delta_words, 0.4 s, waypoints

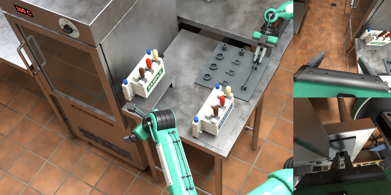R 307 1522 1290, -36 72 -60, 86 1 -50, 15. L -212 1231 779, -49 77 42, 65 0 76, 110. Camera 2398, -12 80 59, 99 15 0

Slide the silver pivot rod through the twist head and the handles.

R left 2 up 14 near 4 tipnear 1 close 15 L left 1 down 1 tipaway 0
